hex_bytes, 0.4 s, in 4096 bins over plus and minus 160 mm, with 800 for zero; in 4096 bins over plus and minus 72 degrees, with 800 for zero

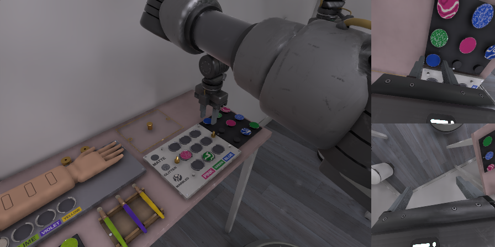R 472 292 784, 0 100 0, -89 0 -45, 110. L 95 488 640, 0 100 0, 70 0 -72, 43. Base. Camera 521, 1 63 78, 100 -2 0

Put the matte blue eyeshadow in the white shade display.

8008008008008008000008057FA83C8008008009D0800800800
